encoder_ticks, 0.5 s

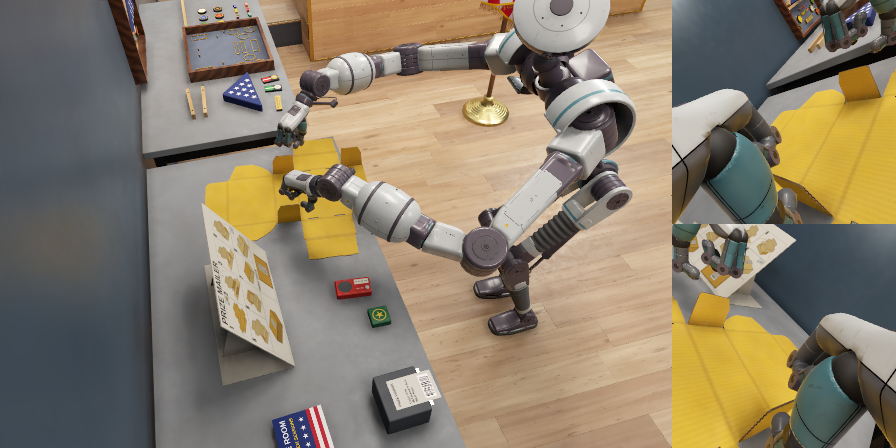R joints 92 45 -55 84 79 -46 -14, 919 -198 101, 23 20 -95, 72 62 30, 7, tips 24 25 133, 30 52 80, 8 54 93. L joints 94 34 -59 84 67 -47 -2, 926 61 101, 23 -19 -95, -70 65 -30, 7, tips 24 -25 133, 30 -52 80, 8 -54 93. Torso joints 379. Base. Camera 967 1317 1303, -9 -68 -72, -99 16 -2
3089,2556,1417,3002,2947,1527,1893,7,24,25,133,30,52,80,8,54,93,3119,2439,1374,3004,2809,1516,2022,7,24,-25,133,30,-52,80,8,-54,93,379,0,0,2048

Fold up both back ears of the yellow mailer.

2973,2667,1435,3124,3010,1614,1836,7,24,26,133,30,52,80,8,54,93,3015,2549,1382,3146,2816,1590,2015,7,24,-25,133,30,-52,80,8,-54,92,379,0,0,2048
